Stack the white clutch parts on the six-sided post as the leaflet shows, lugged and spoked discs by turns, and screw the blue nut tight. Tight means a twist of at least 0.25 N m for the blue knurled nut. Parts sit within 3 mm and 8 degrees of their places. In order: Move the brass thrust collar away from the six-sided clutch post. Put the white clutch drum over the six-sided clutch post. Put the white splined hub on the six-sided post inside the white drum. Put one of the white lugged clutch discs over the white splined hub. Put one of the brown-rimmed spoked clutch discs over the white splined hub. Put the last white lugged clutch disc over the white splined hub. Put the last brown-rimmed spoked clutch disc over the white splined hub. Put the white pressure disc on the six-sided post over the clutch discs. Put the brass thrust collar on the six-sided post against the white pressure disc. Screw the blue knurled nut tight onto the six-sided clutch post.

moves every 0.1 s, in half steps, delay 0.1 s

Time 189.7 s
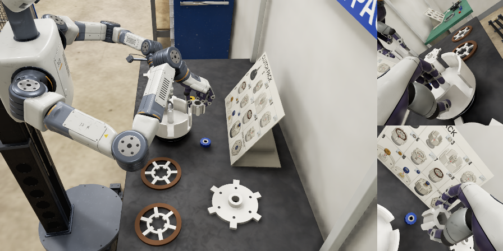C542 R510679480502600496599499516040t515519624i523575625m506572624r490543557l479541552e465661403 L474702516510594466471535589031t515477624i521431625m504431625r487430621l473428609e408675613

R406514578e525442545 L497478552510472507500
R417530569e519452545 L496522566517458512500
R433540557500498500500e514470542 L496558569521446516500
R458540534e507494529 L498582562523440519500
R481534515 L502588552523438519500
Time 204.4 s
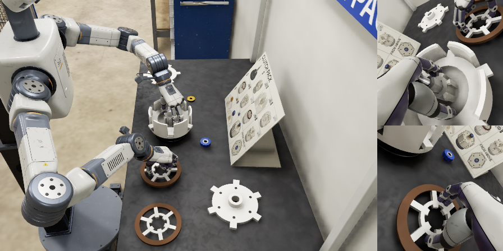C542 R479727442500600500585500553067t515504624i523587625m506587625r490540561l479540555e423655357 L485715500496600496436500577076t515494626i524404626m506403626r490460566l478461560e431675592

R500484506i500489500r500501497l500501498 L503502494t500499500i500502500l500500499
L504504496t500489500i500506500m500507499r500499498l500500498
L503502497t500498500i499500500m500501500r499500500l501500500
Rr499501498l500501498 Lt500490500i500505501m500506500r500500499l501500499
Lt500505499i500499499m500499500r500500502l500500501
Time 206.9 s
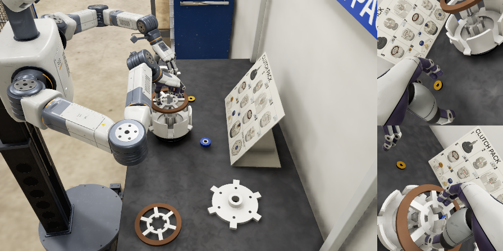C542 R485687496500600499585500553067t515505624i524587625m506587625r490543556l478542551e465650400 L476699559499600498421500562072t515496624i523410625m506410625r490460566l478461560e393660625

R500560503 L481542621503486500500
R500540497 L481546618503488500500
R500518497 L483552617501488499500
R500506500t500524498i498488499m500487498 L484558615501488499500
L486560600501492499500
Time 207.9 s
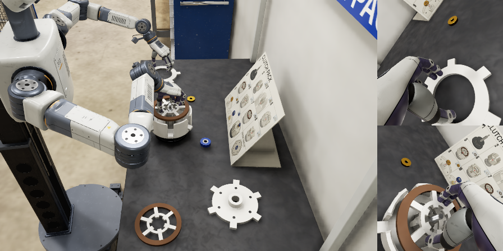C542 R486700499501600500585499553067t514504624i523586625m506587625r490543556l478542551e465657402 L469723608500600499412501548072t515496624i523410625m506410625r490460566l478461560e370654629

L500500500501498499500
hold
hold
R500506503499502501500 L499512499
R500514503 L501526499
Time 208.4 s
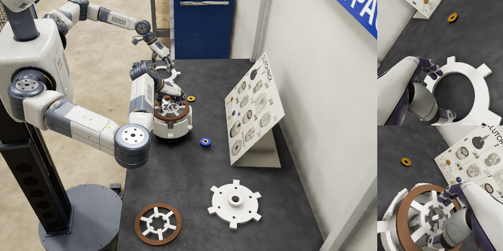C542 R486700499501600500585499553067t514504624i523586625m506587625r490543556l478542551e465657402 L469724608501600500412501547072t515496624i523410625m506410625r490460566l478461560e370655629

R499524501 L501532499
R500526500 L500528500
R500526500 L497522500
R500520500 L499514499t500506500i500494500m500495500
R499518501 L499508501t500514499i500486500m500486500
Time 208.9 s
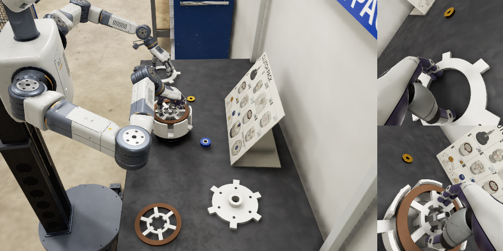C542 R486705499500600499585500553067t514504624i523586625m506587625r490543556l478542551e465660403 L469731608501600500412501547072t515496624i523410625m506410625r490460566l478461560e371657629

R499514501
R500518500 L497502503t500515498i500488499m500486500
R500522500 Lt500519496i501489497m500485499
R500528500 L499504501t500522494i501488496m500484498
R500526500 L496504501t500525492i501487495m500482497
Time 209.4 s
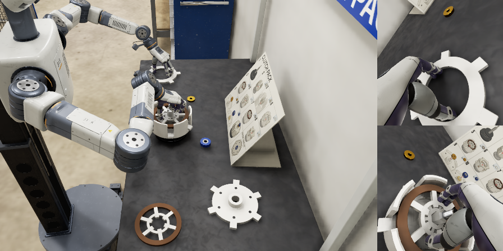C542 R486710499501600499585500553067t514504624i523586625m506587625r490543556l478542551e464662403 L469731608501600500412501547077t515496627i523403627m507405626r490460566l478461560e371657629

R501522501 Lt500528491i501486495m499481497
R501514501t501519499i499491500m500491499 L496504501t500531490i501485495m499480497
Rt500506500i500497500m500497500 L496504501t501533490i502484494m499479497
Rt500499500i500501500m500501500 L494504503t502534489i502483493m499477496
R500498500t500497500i500503500m500503500 L494504503t499536489i502482493m499476495
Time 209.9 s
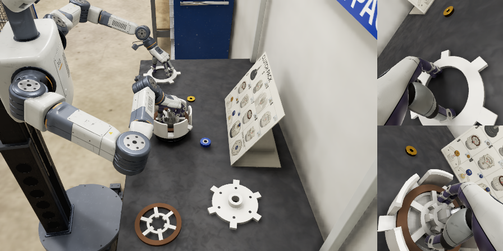C542 R486715499500600499585500553068t514504624i523587625m506587625r490543556l478542551e464665403 L468731609501600500412501547077t515494626i523402627m507403626r490460566l478461560e371657629

Rt500496500i500505500m500505500 L494504503t499537487i502481492m499475494
R500498500t500494500i500509500m500508500r500498504l500499504 L494504503t499539486i502480492m498474494
Rt501497500i500506500m500506500l500499503 Lt503541484i502479491m498473493
Rm500503500r500498507l501498506 L496502504t503544483i502479491m498472493
Rr500500504l500500503 L494502503t502546481i502478490m498472492
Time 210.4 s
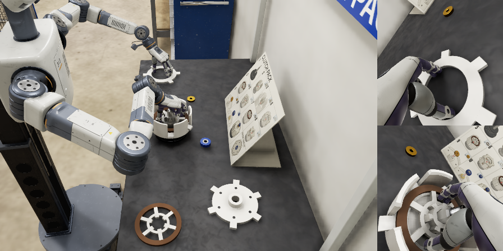C542 R486714499501600499585500553083t514497624i523596625m506595625r490542559l478541553e464664403 L467731609501600500412501547077t514493627i523400626m507401626r490460566l478461560e370656629

Rt500501500r500500502l500500503 L494500503495500494500t501548479m497470491
Rr500500502l500500502 L494498503491502484500i503477490m497469491
Rr500500502 L493496504488502478500t500548479i503476489
L493498504488500478500i503475488m497467490
Rr500500502l501500501 L496494504491498484500m497466489
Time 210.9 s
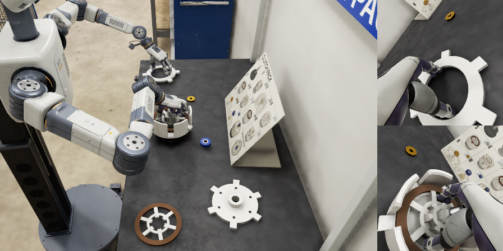C542 R486714499501600499585500553082t515498624i523596625m506596625r490541564l478540558e464664403 L466730609509600496413510548078t514493627i523400626m507401626r490460566l478461560e367654629

L500490503496500493500i503474487m497465488
L506480497501500504500t502549479i504474487
Rr500499501l500499501 L509468495507500513500i504474487m496465488
L509460495511500520500t503550479i504475487m496465488
L504460496511500520500i504475486m496465487
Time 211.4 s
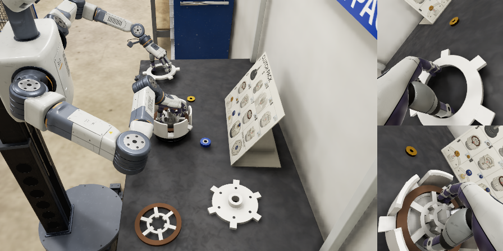C542 R486715499500600499585500553082t515498624i523596625m506596625r490541566l479540559e464664403 L466726610510599494413511547077t514491627i523398626m507399626r490460566l478461560e366652629

L503472500508500512500t503551479
L500488503504500504500
hold
L500498500
R500498500 L500496497t503552479
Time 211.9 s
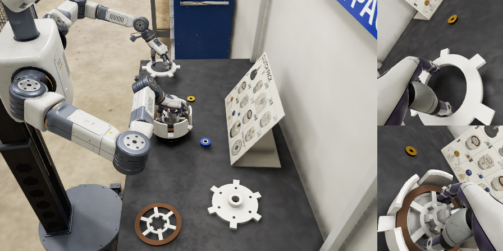C542 R486714499501600499585500553082t515498624i523596625m506596625r490540566l479539560e464664403 L467721610500600500412500548077t515489628i523396625m507397626r490460566l478461560e368652629

R500490500 L502492490t504552479m495466487
R500474500 L504486480500498500500i505477487
R499446499 L506476459500496500500t504552479
R500422497 L507468439500494500500t504552479
R499414493 L512462421499494499500t505553479
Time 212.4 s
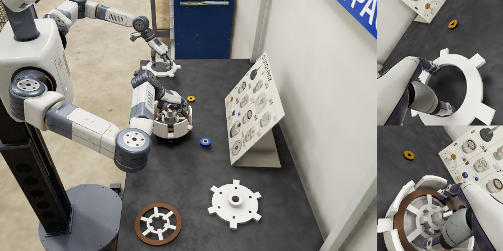C542 R486707499501600499585500553082t515498624i523596625m506596625r490540566l479539560e465662402 L468718604500600500411500546077t516489628i523396625m507397626r490460566l478461560e368652629

R498420480500502500500 L513460411499492499500i505477488e521504499
R496434446500504500500 L514460406500490500500e531508498
R496450411500506500500 L514458406501488499500i505478488m494467487e540512496
R495476385500508500500 L512460404501488499500i505479488
R492498374500510500500 L512458404500488500500t502554479i505479489
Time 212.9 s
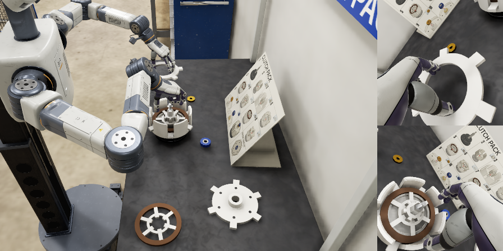C542 R485690487501600499587499550082t515498624i523596625m506596625r490540566l479539560e462652393 L471708582501600501408501538077t518488627i523395625m507397626r490460566l478461560e374654629

R491518372499510501500 L512460404500488500500i505480489
R494526375499510501500 L514462406500486500500i505480489
R495530377500512500500 L514462406500486500500i505480489
R494530375500512500500 L514462406499486499500i505480489m493467487
R492532377501512501500 L514462406500488497500i506480490
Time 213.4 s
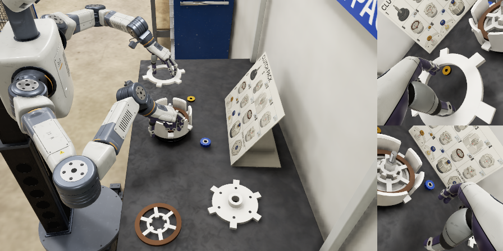C542 R483695454501600499591499541082t515498624i523596625m506596625r490540566l479539560e439650366 L474698557501600501404501527077t517488628i523396625m507397626r490460566l478461560e392661625

R492534374501514501500 L512462404501488499500e602512452
R492536377500514500500 L515462404500486500500i506481490e606504443
R495540379500512500500 L516464406500486500500
R495544382500512500500 L516466406500488500500t504553479i506482491
R493550381500512500500 L515470404503488500500
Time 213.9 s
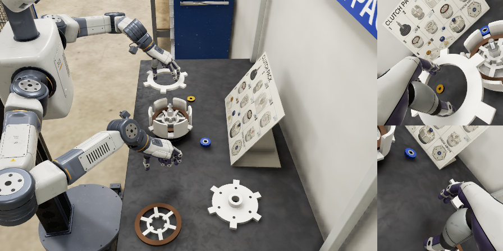C542 R481704423500600500595500531082t515498624i523596625m506596625r490540566l479539560e409644352 L478689533502600501401502515077t517489628i523396625m507397626r490460566l478461560e417664612

R493552384500510500500 L514476403501490499500
R495556385500510500500e444480495 L514484400501490499500
R495558398500508500500e459486497 L515498402500490500500m492466488
R498556418500506500500e476492498 L515514407500492500500
R498548448 L513530428500494500500m492466487
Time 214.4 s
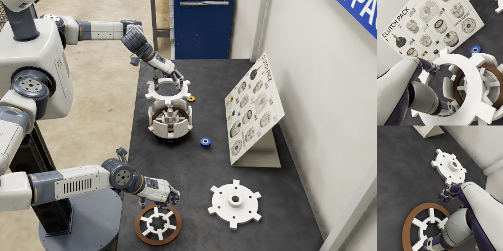C542 R480718395500600500597500523082t515498624i523596625m506596625r490540566l479539560e392638349 L482685508502600503400502506077t517489628i523396625m507397626r490460566l478461560e439664589

R498534474500502500500 L509542451499496499500i506481490
R499518493 L502552476t503552479i506481490
L499554493i506481490e493522498
L499542501500500500500
L500528503m492466487
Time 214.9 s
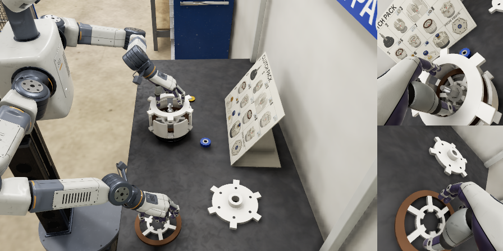C542 R480725390500600500598500522082t515498624i523596625m506596625r490540566l479539560e392638349 L483697499502600502400502503077t517489628i524396625m507398626r490460566l478461560e442669579

L500514500t503552478
hold
hold
Lt503552479i506480490m491466487
R499502499 Lt504551479
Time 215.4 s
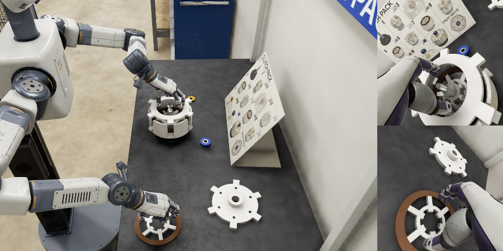C542 R480725390500600500598500522082t515498624i523596625m506596625r490540566l479539560e392638349 L483700499502600502400502503077t517489628i523397625m507398626r490460566l478461560e442670579

R499512496 L500504500501502499500
R499524493 L499510501503502500500i507480489
R502530496 L499514501503502500500
R501528499 L500514500
R500520500 L500516500
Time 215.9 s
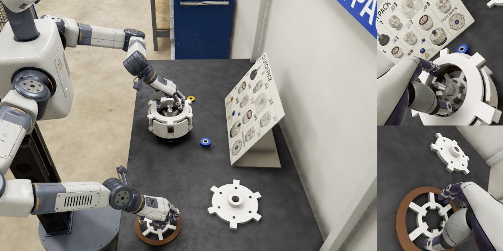C542 R480729389500600500598500522082t515498624i523596625m506596625r490540566l479539560e393639349 L483702499502600504400502505077t517489628i523397625m506398626r490460566l478461560e441671579

R499512499t500507500i500493500m500494500 L499520501t504551479
R500506500t500503500i500498500m500499500 L499526501t504551480
R500504500t500510501i500495501m500495500r500500498l500500499 L500532500i507479489
Rt500505500i501495500m500495500r500501500l501500500 L500534500
Rt500501500i500495500m500495500r500500501 L500530500
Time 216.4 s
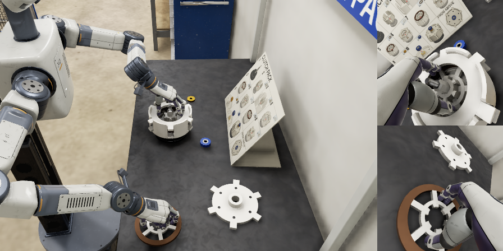C542 R480732389500600500598500522072t515504625i523591626m506592625r490540565l478539559e395639349 L483709500502600504400502505077t518489628i523396625m506397626r490460566l478461560e440674580

Ri500502500m500499500r500500501 L500520500
R500500500t500510500i500499500m500497500r500500499l500500499 L500512500t500531492i504494497m496488497
R499494501t501520499i499494500m500493499r500500497l500500497 L503506500t498513496i501508500m499506500
R501484504t501525498i499489500m500489499 L504506499t498509496i501510500m500510499
R504470519500498500500t501522498r500500497l501500497 L506504497t498506497i500510500m500509500
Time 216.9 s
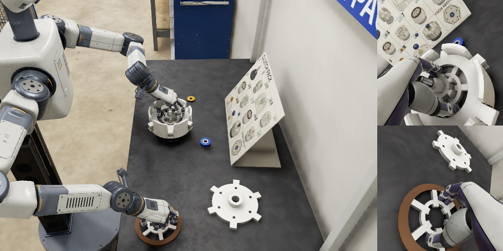C542 R479731389500600500598500522068t515507624i523590625m506590625r490540564l479539558e394639349 L484712499502600504400502505077t517493627i524401626m506401626r490460566l478461560e439677580

R500458533t501524498i499487500m500485498r500500497l501501497 L504504499i499504500m501505500
R499462534500496500500r500500497 L504502499t500498500i499502500m500502500
R499474525r500500497l500500498 L506502497t500489500i499505500m500505500r500500498l501500498
R502488514r500500497l500500498 L506502497t500483499i500508500m500508499r500500497l501500497
Lt500503500i500501500m500501500r500500501l501500500
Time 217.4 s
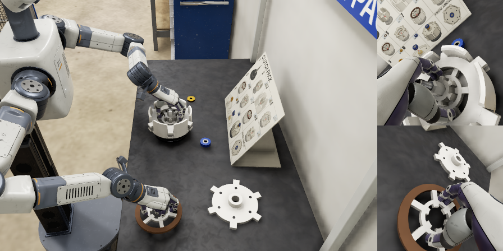C542 R480723395500600500597500524067t515507625i523589626m506589625r490540560l479539554e393639349 L485712499502600504400502505066t515492625i523411626m506411625r490460565l479461559e439677579

L501502501t500509500r500500502
Rm500487499r500501498l500501499 Lt500514500i500496500l500500502
Lt500510499m500498500
R500496503 L500500500t500506499
R501488516r499501499l500501499 L500490500
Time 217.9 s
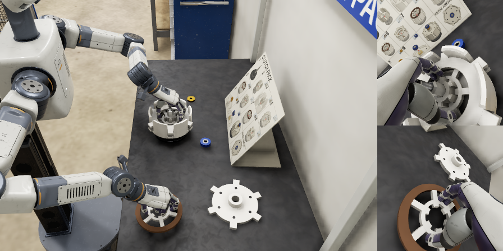C542 R480723395500600500597500524067t515507625i523589626m506589625r491541557l479541552e394639349 L485712499502600504400502505074t515499624i523410626m506410625r490460566l479461560e439677579

R502476534500498500500 L500474500e507480502
R503460565499496499500 L500442500t500501500
R502448593499494499500r500502499 L500416503t500493501i500505500m500505501
R503442615500490500500 L504412516500504500500t500487501i500509500m500505500
R504442619500490500500 L514428536500508500500i500504500m500505500
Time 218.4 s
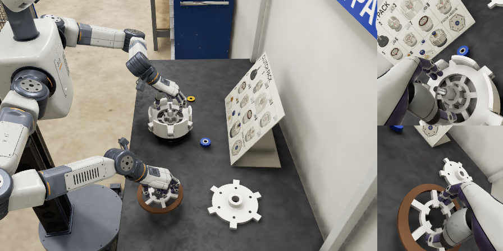C542 R480715410500600500596500527067t515507625i523589626m507589626r490542556l478541551e398640349 L485700499503600504400502505071t515498624i523412626m506412626r490460566l479461560e441671579

R507440622500488500500 L528456572499512501500t500496500i500504500m500505500
R504440622500488500500 L539486601499518501500t500498500m500504500
R504440622500488500500e606522538 L544518618499522501500i500501500m500501500e435494598
R504442622500488500500e614514550 L544540618499524501500t500491499i500504499m500504499r500500498l500500499
R505444621499486501500e619508561 L542556613497526503500t500498500i500501500m500502500r500500499l500501500
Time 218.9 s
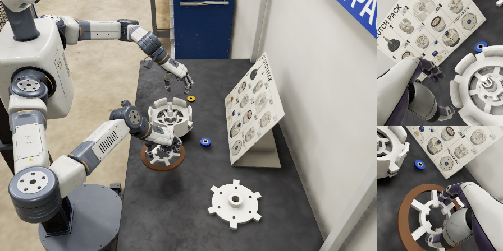C542 R482698444501600500593499537067t515507625i523589626m507589626r490543556l478541551e426648358 L495696524502600503402501522055t515488625i523418625m506418625r490460566l479461559e430666599

R507446622500486500500e619506575 L542564611497528503500t501491499i500506499m500506499r500500498l500500498
R508448623500488500500e616498587 L541572606499526501500t500503500i500499500m500499500r500500501l500500501
R508450626500488500500 L539578601499524501500
R508462626500488500500 L532582585497520500500
R508474629500488500500 L527578570497516500500
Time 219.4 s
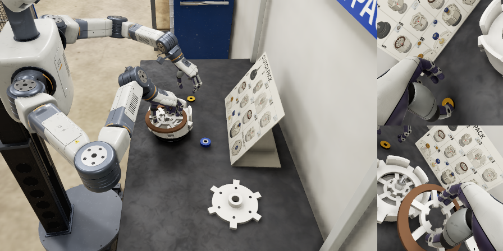C542 R484686473500600499588500547067t515507625i523589626m507589626r490543556l478541551e450648376 L504712547500600501409499541052t515486624i523420625m506419625r490460566l478461560e419668609

R507500622500490500500 L515564540500512500500
R506526606500492500500 L506544519
R504552570 L501522504
R502566534
R500560508
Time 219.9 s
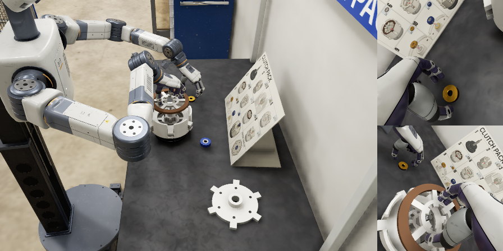C542 R485692498500600498585501552067t515507625i523589626m507589626r490543556l478541551e466650401 L507725555500600500412500547054t515487624i523419625m506419625r490460566l478461560e416672609

R500544500
R501522499
R500508500
hold
hold
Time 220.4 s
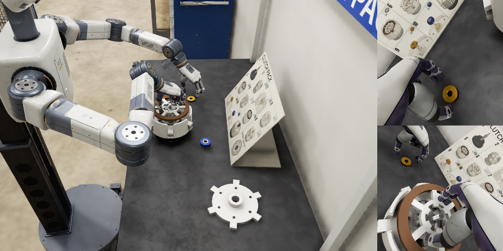C542 R485700499500600499585500552067t515507625i523589626m507589626r490543556l478541551e466655402 L507724555500600500412500547054t515487624i523419625m506419625r490460566l478461560e416672609

R499506499
R499514499499498499500
R500522500
R500526500
R500526500
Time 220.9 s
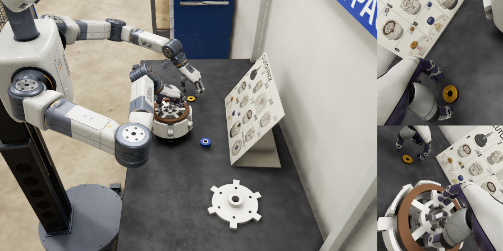C542 R485704499501600498585500553067t515507625i523589626m507589626r490543556l478541551e466657402 L507724555500600500412500547054t515487624i523419625m506419625r490460566l478461560e416672609

R500522500
R500516500
R499514501
R499512501
R500510500
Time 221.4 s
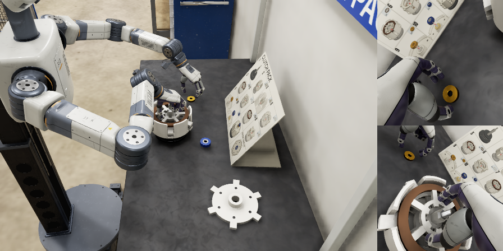C542 R485708499501600498585500553067t515507625i523589626m507589626r490543556l478541551e465659402 L507724555500600500412500547054t515487624i523419625m506419625r490460566l478461560e416672609

R500508500
R500506500t501519499i500491500m499490499
Rt500506500i500497500m500497500
Rt500499500i500501500m500501500
Rt500497500i500503500m500503500
Rt500496500i500505500m500505500
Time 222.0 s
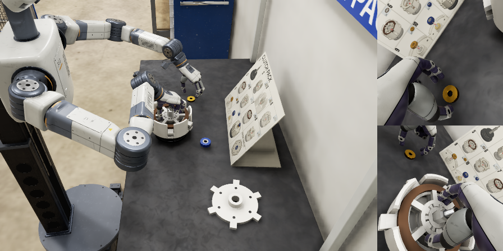C542 R485710499501600498585500553071t515504625i524590625m506591626r490543556l478541551e465660402 L507724555500600500412500547054t515487624i523419625m506419625r490460566l478461560e416672609

R500498500t500493500i500507500m500507500r500498504l500500503
Ri500503500m500503500r500499503l500499503
R500498500t500497500r500498507l501498506
R500490500r500500504
R500474500r500500504l500500503
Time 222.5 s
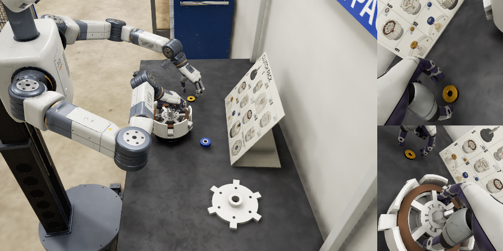C542 R485709499501600499585500553083t515498625i524595626m506596626r490541561l479540556e465660402 L507724555500600500412500547054t515487624i523419625m506419625r490460566l478461560e416672609

R499448499r500500502l500500502
R502428496500502500500t500504500i500496500m500496500r500499503l500500502
R515422478500504500500
R530432456500506500500t500504500i500496500m500496500
R548452425500510500500t500504500i500496500m500495500
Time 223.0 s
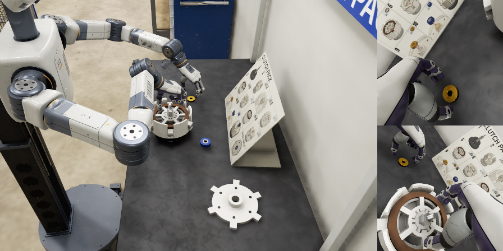C542 R487694496501600499586500552075t515502625i524591626m506592626r490540566l479539559e466653401 L507724555500600500412500547054t515487624i523419625m506419625r490460566l478461560e416672609

R563474403500512500500t500501500i500501500m500500499
R572494392500516500500t500506500i500497500m500497499
R574510391501518501500t500502500i500498500m500499500
R571522394501518501500t500507500i500496500m500495500r500500499
R572526392500520500500t500499500i500501500m500500501r500500501
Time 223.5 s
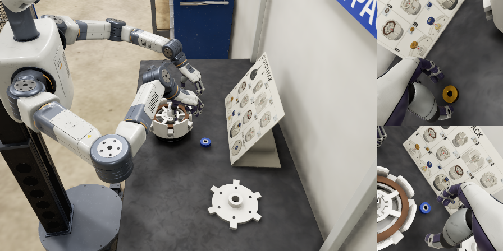C542 R503691471500600499592500540067t515506625i524588626m506588625r490540566l479539559e456649384 L507724555500600500412500547054t515487624i523419625m506419625r490460566l478461560e416672609

R572526392500522500500i500501500m500500501
R572526392500522500500i500501500m500501500r500500501
R572530392500520500500
R571534394500520500500
R569540395500520500500e482502484
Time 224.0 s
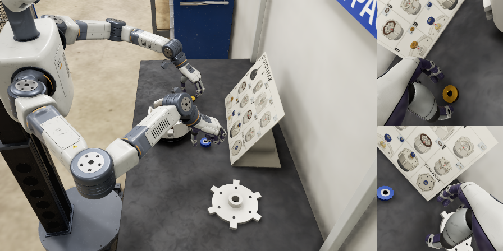C542 R521698444500600500597501523067t515506625i524588626m506588625r490540566l479539559e447651373 L507724555500600500412500547054t515487624i523419625m506419625r490460566l478461560e416672609

R569542398500520497500
R568548399500518497500
R566554401500516500500
R560558412500514500500
R548556428499510499500
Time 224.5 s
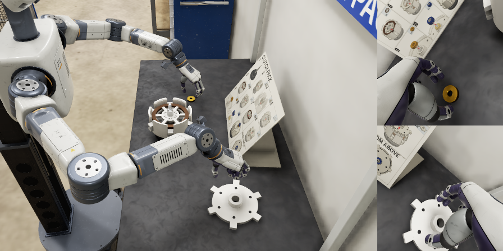C542 R539710418499600500600501507067t515506625i524588626m506588625r490540566l479539559e444653371 L507724555500600500412500547054t515487624i523419625m506419625r490460566l478461560e416672609

R531548455499506499500
R515536478499504499500
R506520495
hold
hold
